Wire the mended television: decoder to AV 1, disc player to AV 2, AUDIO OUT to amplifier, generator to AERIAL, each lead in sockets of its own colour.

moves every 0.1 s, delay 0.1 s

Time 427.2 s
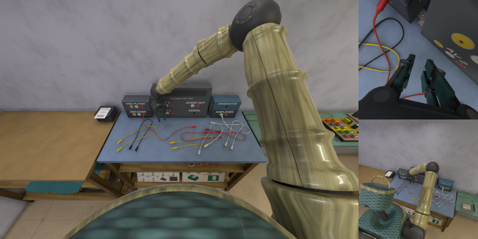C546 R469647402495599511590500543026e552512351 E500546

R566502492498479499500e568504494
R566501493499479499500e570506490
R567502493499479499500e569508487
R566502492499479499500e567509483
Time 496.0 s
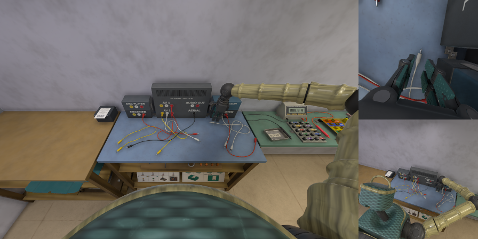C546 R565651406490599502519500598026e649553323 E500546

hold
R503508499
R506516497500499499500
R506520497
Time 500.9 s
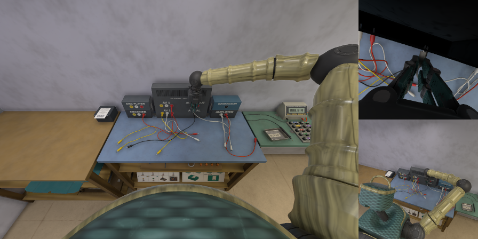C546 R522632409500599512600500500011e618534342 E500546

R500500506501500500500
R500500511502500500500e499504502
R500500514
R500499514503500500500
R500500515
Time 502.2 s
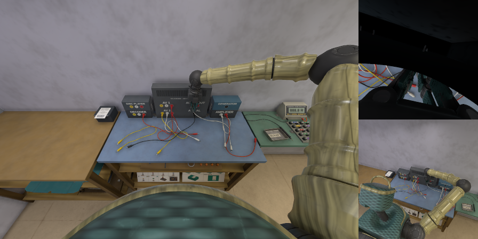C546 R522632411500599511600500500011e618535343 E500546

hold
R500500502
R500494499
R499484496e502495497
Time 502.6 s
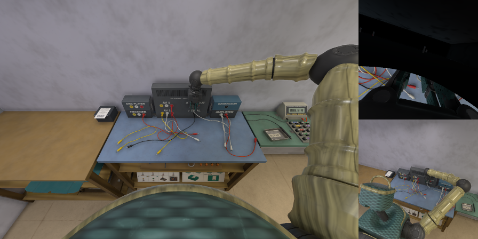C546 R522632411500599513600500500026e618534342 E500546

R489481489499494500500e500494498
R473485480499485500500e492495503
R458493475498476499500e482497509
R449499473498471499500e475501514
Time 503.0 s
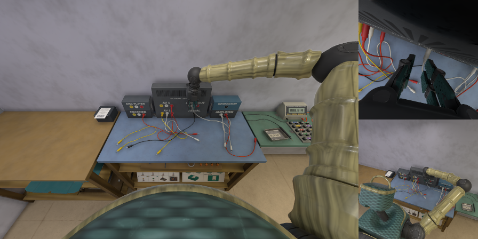C546 R517625407498599512599501510026e617532342 E500546

R445502472499469500500e470503517
R445503472499469500500e468504517
R445504472499468500500e466505517
R445505472499468499500e463506517
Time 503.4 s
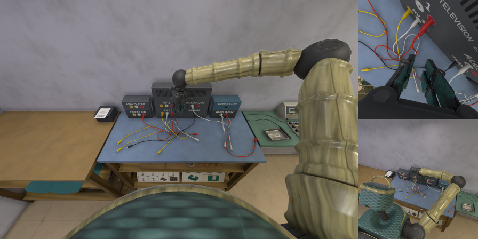C546 R492626393495600508582500557026e601533351 E500546

R446506472499469499500e460508517
R446510472499469500500e458512517
R447515473499470500500e458514516
R448519473499470499500e453518516
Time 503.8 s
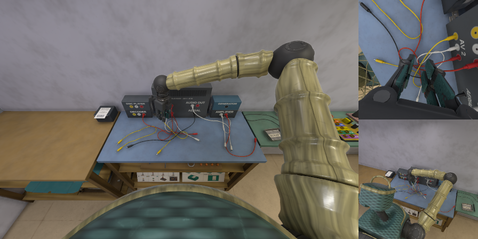C546 R468629382493600504547500588026e583537358 E500546

R448523473499470499500e452520514
R448523474500470500500e450521512
R448523473500470500500e449519509
R449523474500471499500e448521507
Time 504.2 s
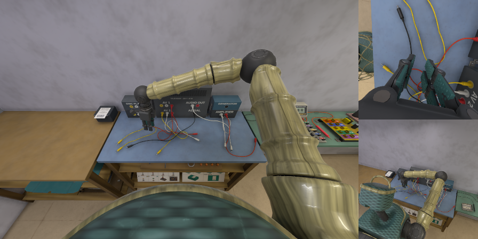C546 R446639370494600500504500600026e561546363 E500546

R450523474500471499500e447520504
R452521476501473500500e449519501
R460517479501477500500e460518500
R472512485500484500500
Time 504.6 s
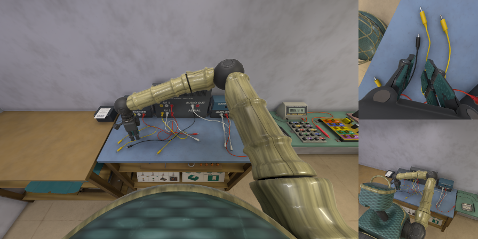C546 R427647360496600498467501594026e544552364 E500546

R484507492500491500500
hold
R500500499501499501500
R501499500
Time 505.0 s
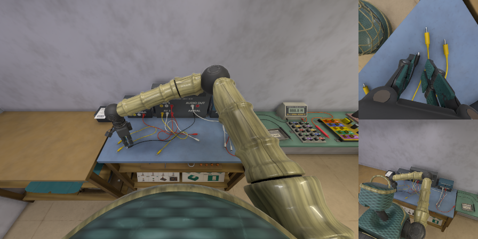C546 R419652356497600498452501588026e535556364 E500546

hold
hold
R505508501
R510516502
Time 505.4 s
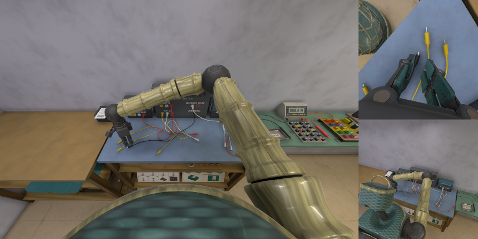C546 R419652356496600498451500587026e535556364 E500546

R510520502e506512502
R506519501499501500500e505514502
R503517500e500511501
R501513500e497506500
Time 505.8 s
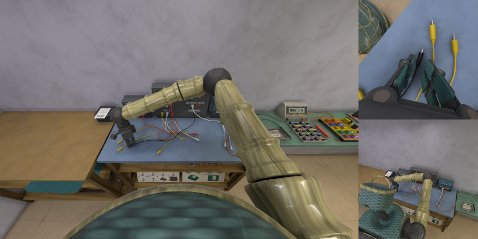C546 R423660357496600497452501588026e537561364 E500546

R500507499e497504500
Re498501500
hold
R500501500
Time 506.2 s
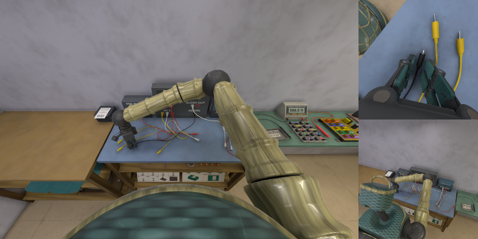C546 R423662357496600498452500588026e537561364 E500546

R500501500500500500474
hold
hold
hold
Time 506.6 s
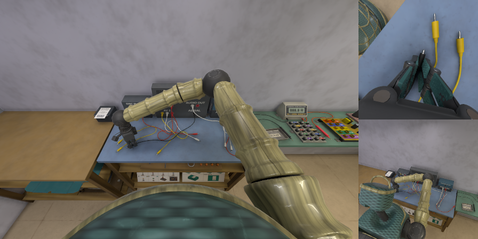C546 R423662357496600498452500588011e537561364 E500546

R500499500
R500489500e503495500
R504478499500502500500e509489500
R523474497500510500500e524479500
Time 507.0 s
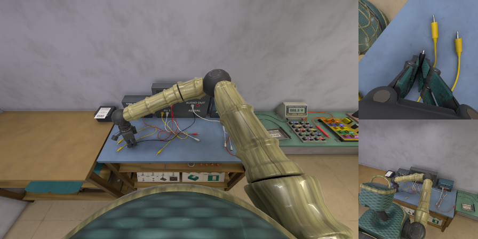C546 R423658356496600498453500588011e538559364 E500546

R544477494500518500500e542475500
R559481493500524500500e557476499
R566486491499528500500e562479496
R569488491499529499500e564479492
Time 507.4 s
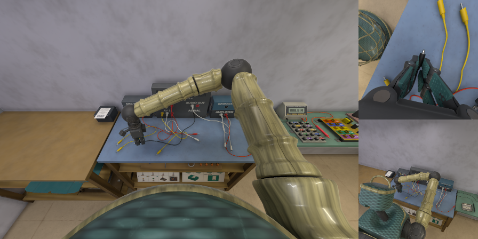C546 R442650354495600500479499598011e553551364 E500546

R569488491499529499500e564481488
R569488493499529499500e566484485
R569489495499529500500e567484480
R570490496499528500500e568485475
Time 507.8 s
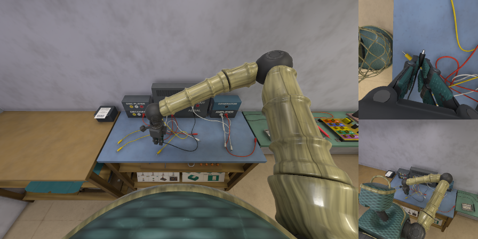C546 R475645351495600501527500596011e589541357 E500546

R570490498499527499500e568488471
R571490501500526499500e568492467
R571491503500526499500e568494462
R571491505499525499500e568497457
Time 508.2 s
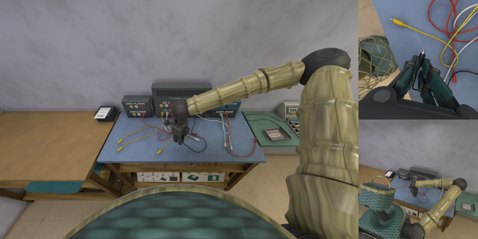C546 R502641351495600503558500582011e611538347 E500546

R571492507499524499500e565501453
R571492510500524499500e562504449
R571492511500524499500e558507446
R571492511500523499500e553508444
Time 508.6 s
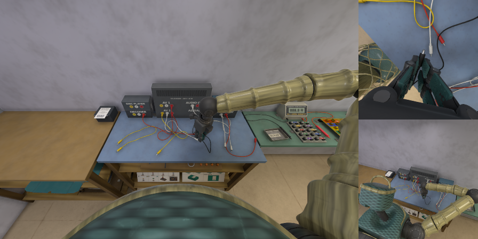C546 R532637354496600504583501556011e640538327 E500546

R571493512500523499500e547512444
R570493512500523499500e543515444
R569493513500522499500e537516446
R568493514500522499500e531517449
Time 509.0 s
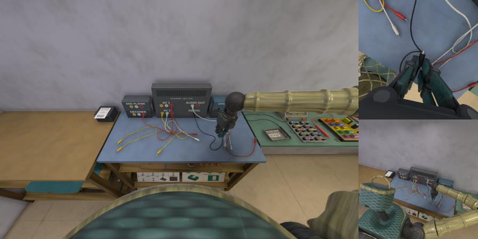C546 R562634359497600505597501526011e662543302 E500546

R563493517500521499500e523516458
R545492532499514498500e508505486
R526492549499507498500
R511492560500503498500
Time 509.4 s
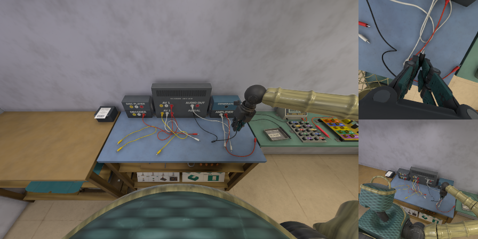C545 R584631370499600505600501502011e671549287 E500546

R505493562501501499500e479489536
R503499556
R503508548
R502515534
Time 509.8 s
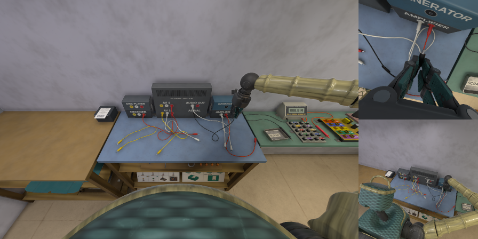C546 R587630395500600504600500500011e663544301 E500546

R500515520
R499510508
hold
hold
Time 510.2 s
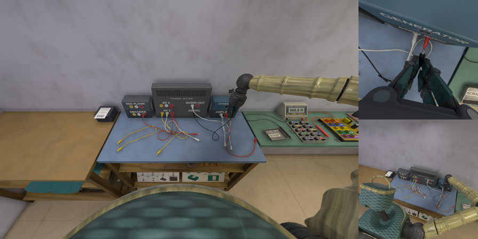C546 R587635402500600505600500500011e658544308 E500546

hold
R496499506e497502505
R493498513e492502512
R493499515
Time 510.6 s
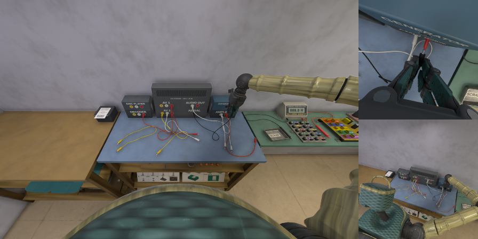C546 R586634405500600505600500500011e657545310 E500546

R496499514
R498499511
R500499508
R500500506501500500500
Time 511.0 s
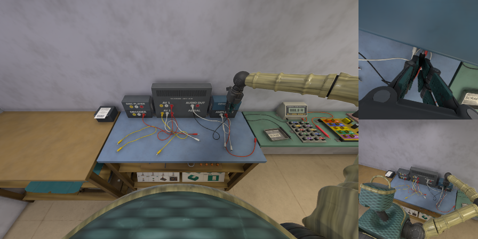C546 R585634410500600505600500500011e654544314 E500546

R499500505
R499499504
R500499504
hold
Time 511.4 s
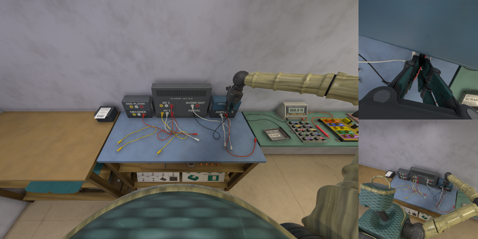C546 R585634411500600505600500500011e654544315 E500546

hold
R500499507502500500500
R500500511503500500500
R500500513
R500499513503500500500
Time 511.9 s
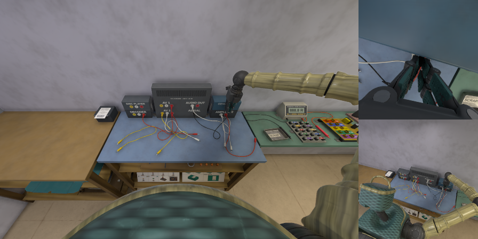C546 R585634412499600506600500501011e653544316 E500546

R500500513
R500500512
R500500507503501500500
R500500503502500500500
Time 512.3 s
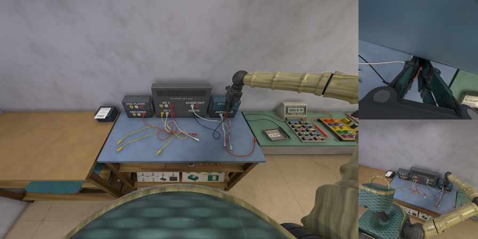C545 R585634413499600505600501500011e652544317 E500546

R500500501501500500500e502502498
Re502504499
hold
hold
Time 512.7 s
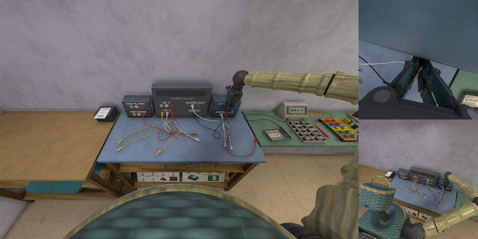C546 R585634412500600505600500500011e653544316 E500546

R499500502501500500515
hold
hold
hold
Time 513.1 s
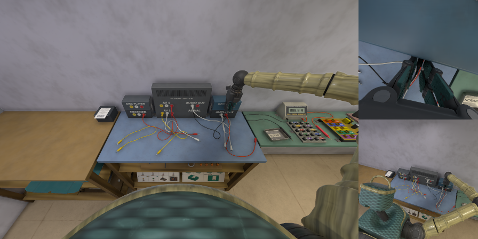C546 R585635412500600505600500500026e653544315 E500546

R500497499
R500489497
R502483493
R511484482500503500500
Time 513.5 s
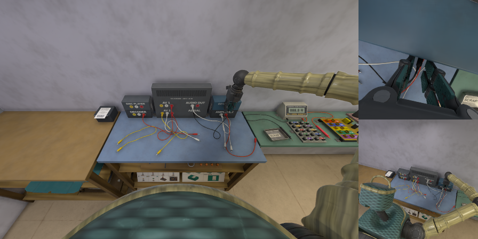C546 R585633412500600506600500500026e653544315 E500546

R523490471500507500500e524502467
R535502463501511500500e531510457
R541514460501512500500e533517452
R542522460501512500500e529521454
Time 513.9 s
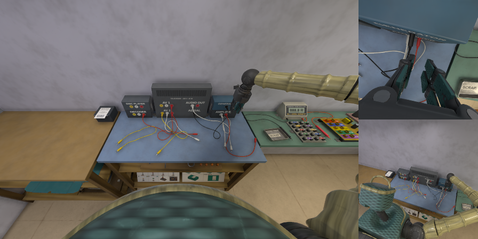C546 R597630399500600507599501488026e666546297 E500546

R541526462500513499500e527524454
R540527462500513499500
R540528462500512499500
R538525464501511500500
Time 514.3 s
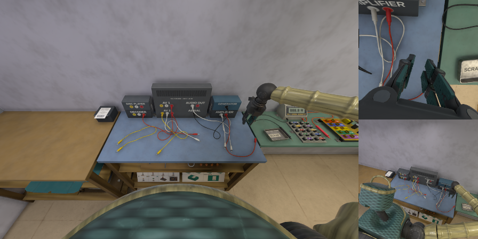C546 R615642382502600508595500470026e677557276 E500546

R534523467501510500500
R525517475500508499500
R516511485500505499500
R507504494500503499500
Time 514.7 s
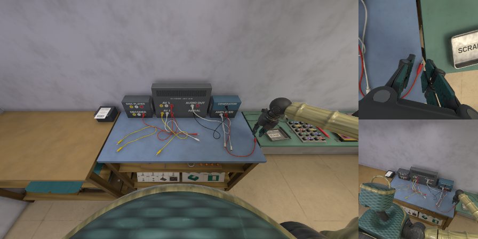C546 R627650371503600509591501458026e681564263 E500546

R502500498
hold
hold
R494506491
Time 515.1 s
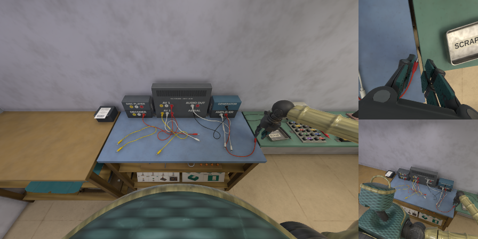C546 R629651369504600509590500456026e682566260 E500546

R488513483
R487517480500499500500
R488519483
R493519489
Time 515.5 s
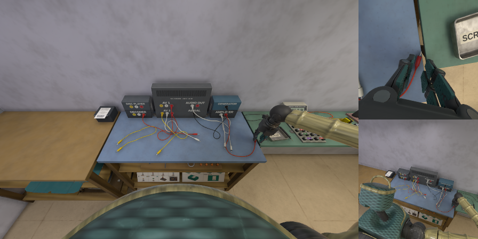C546 R625657362504600509590500456026e682568258 E500546

R498516496
R500508499
R499502500
hold
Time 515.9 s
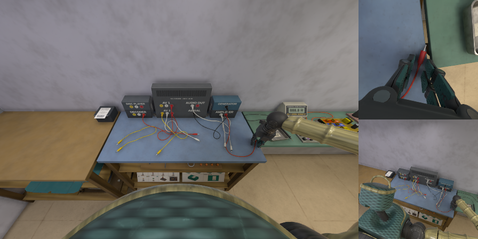C546 R624662360504600509590500457026e682568258 E500546

hold
R500501500500500500490
R500501500500500500490
R500501500500500500490
R499500500500500500484
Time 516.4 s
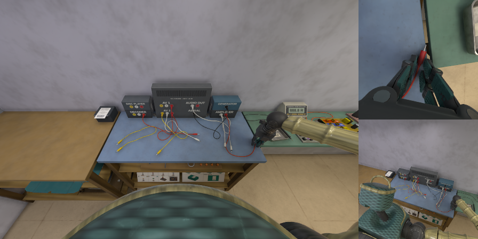C546 R624662361504600508590500457016e682568258 E500546

hold
hold
R499493500
R499482501
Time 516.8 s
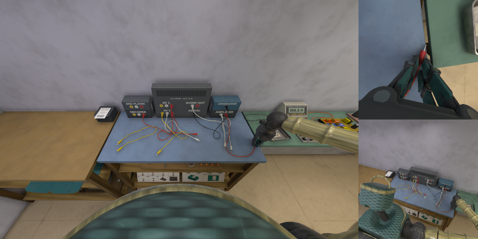C546 R624662361504600508590500457011e682568258 E500546

R490468503501498500500
R474456505500496500500
R459450508500493500500e495482522
R450449510500491500500e491476532
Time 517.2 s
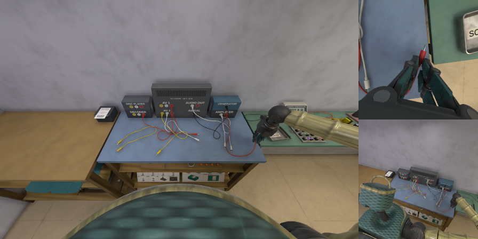C546 R617647362503599509592501460011e681564261 E500546

R445449511500490500500e487470539
R445451512500491500500e484467542
R445459514500491500500e480465545
R444471518500491500500e476467549
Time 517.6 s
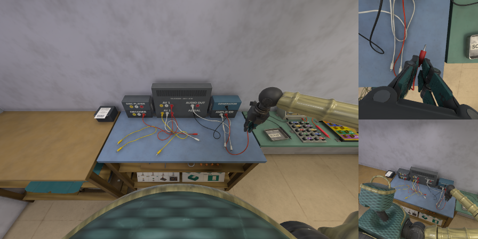C546 R594626367503599510596500473011e675550279 E500546

R442484522500492501500
R441497525500492501500
R441504527500493501500e460477558
R441506528500493500500e459484556
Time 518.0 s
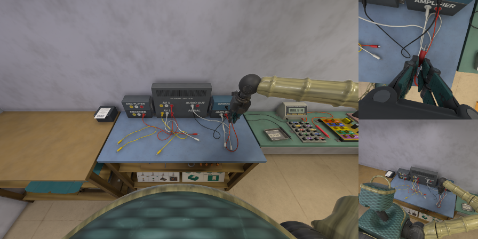C546 R569621376502599510599500485011e660538303 E500546

R440506528501493501500e456489554
R441507528501493501500e455491550
R447509529501493501500e457496545
R456515529501494501500e461503539
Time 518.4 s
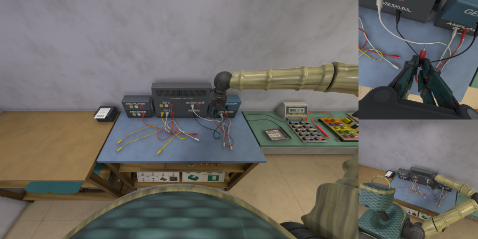C546 R544623389501600510600500496011e640534325 E500546

R471519526e472507528
R487519520501499500500e485510517
R498514513e494508508
R501507506
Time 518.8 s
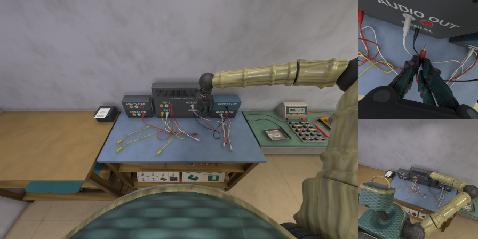C546 R534630397500600510600500500011e632536333 E500546

hold
R500500500
hold
R499500503
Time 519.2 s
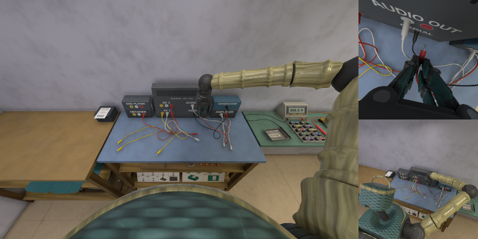C546 R534632399500599511600500500011e632537334 E500546

R495499510
R493499514
R495499515
R498500513
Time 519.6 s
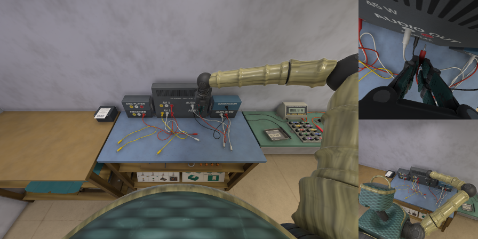C546 R532632404500599510600500500011e628537337 E500546

R500500510501500501500
R499500507
R499499506501500500500e499504502
R500499506
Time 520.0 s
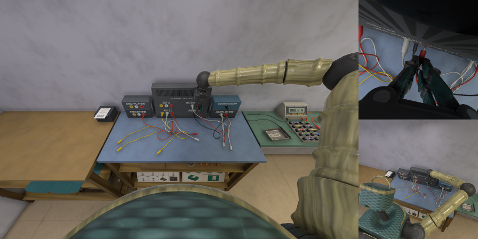C546 R532632407499599511600501500011e627537338 E500546

hold
hold
hold
R500500506502500500500
R500500511
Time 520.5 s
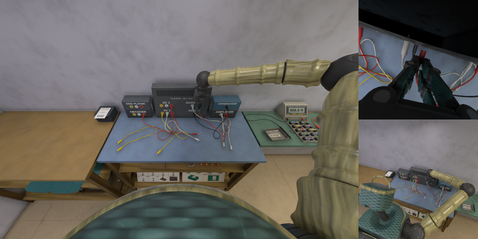C546 R532632408499599511600501500011e627538338 E500546

R500499514502500500500
R500500516503501500500
R501500513
R501500512
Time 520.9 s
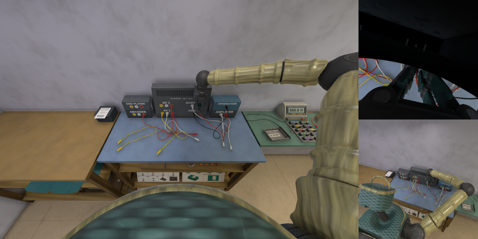C545 R531632411500599511600500500011e625538340 E500546

R501500507503500500500
R501500503501500500500
R501500502
hold
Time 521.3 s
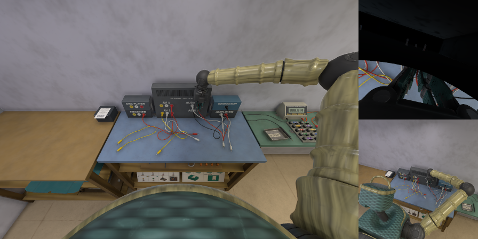C546 R532632410499599510600501500011e626537339 E500546

R500500502
hold
R500500502501500500515
hold
hold
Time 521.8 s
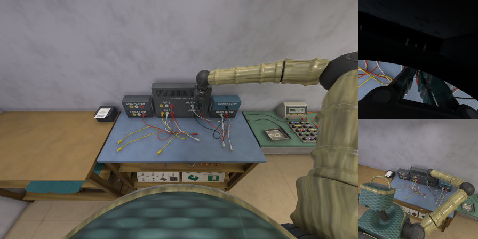C546 R532632411499599511600501500018e626537339 E500546

hold
R500498499
R500490496e503498497
R501482492500497499500e506495494
